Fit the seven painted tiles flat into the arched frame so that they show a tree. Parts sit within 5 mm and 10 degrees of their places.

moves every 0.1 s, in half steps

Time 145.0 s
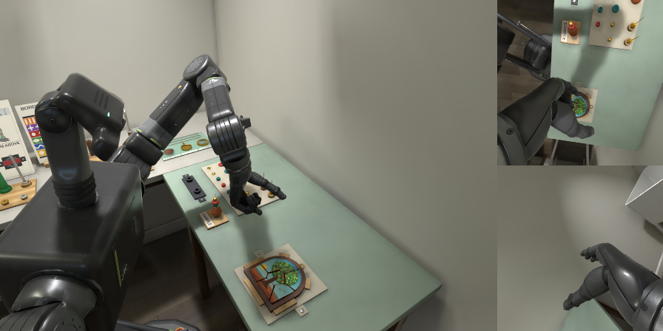C534 R528605279552491585585500448096t515488623i521606624m504606625r487607622l472604602e447679265 L511622387577563486559423476051t515498625i515409625m506457574r490460566l478461560e469565457

hold
hold
hold
hold
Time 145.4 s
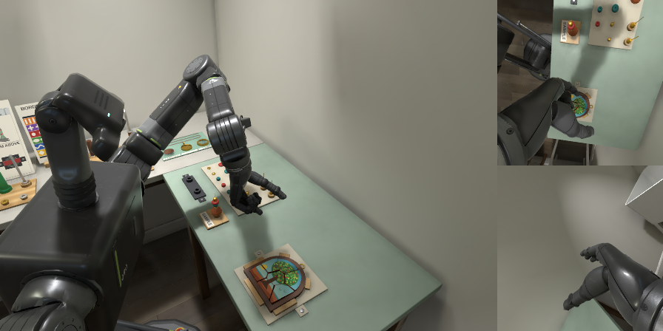C534 R528605279552491585585500448096t515488623i521606624m504606625r487607622l472604602e447679265 L511622387577563486559423476051t515498625i515409625m506457574r490460566l478461560e469565457

hold
hold
hold
hold
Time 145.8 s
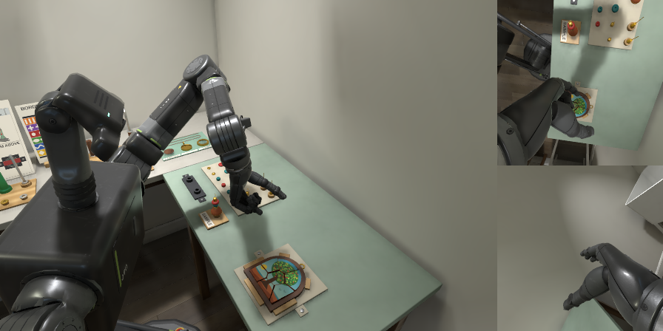C534 R528605279552491585585500448096t515488623i521606624m504606625r487607622l472604602e447679265 L511622387577563486559423476051t515498625i515409625m506457574r490460566l478461560e469565457

done
